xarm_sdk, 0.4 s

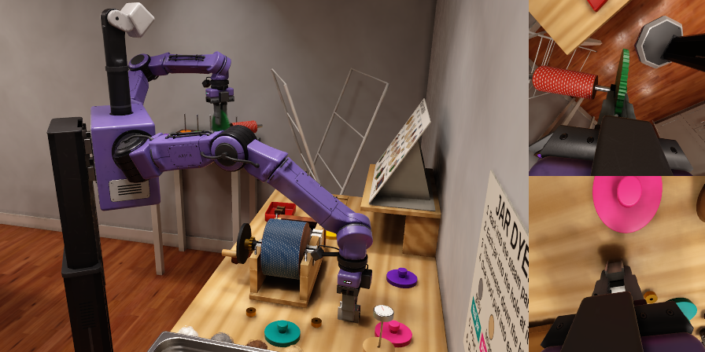R 505 -618 20, 1 0 -100, -63 -77 -1, 26. L 416 244 320, 0 0 -100, -98 -18 0, 12. Base. Camera -10 -1475 695, 31 89 -32, 94 -33 0
right.set_servo_cartesian([505.2, -618.3, 20.4, -179.6, -0.2, -39.3])
right.set_gripper_position(239)
left.set_servo_cartesian([416.4, 244.0, 319.6, -179.8, -0.2, -79.8])
left.set_gripper_position(110)
base.move(0.0, 0.0, 0.0)

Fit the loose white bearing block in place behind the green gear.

right.set_servo_cartesian([503.9, -617.2, 43.7, -179.6, -0.3, -39.3])
right.set_gripper_position(3)
left.set_servo_cartesian([416.2, 243.5, 321.3, -179.3, -0.2, -79.8])
left.set_gripper_position(0)
